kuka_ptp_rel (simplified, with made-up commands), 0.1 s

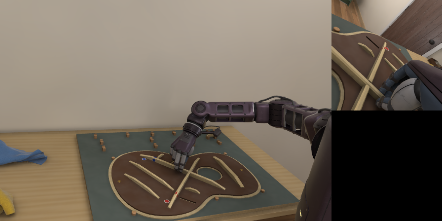R joints 59 67 -70 84 123 -67 -85, 456 -280 33, 6 11 -99, 6 99 11, 3, tips 13 30 104, 19 46 105, 5 45 106, -8 36 47, -18 35 42. Torso joints 709. Base. Camera 206 566 558, 34 -87 -35, -91 -40 13

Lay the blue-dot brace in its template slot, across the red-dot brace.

PTP_REL {A1 0.18, A2 0.19, A3 0.12, A4 0.31, A5 -0.02, A6 -0.16, A7 0.30}
GRIP(9.1)
SET_thumb({thumb_x 0.1, thumb_y -2.9, thumb_z 0.3})
SET_index({index_x -0.5, index_y 2.6, index_z 0.2})
SET_middle({middle_x 0.2, middle_y 2.5, middle_z 0.4})
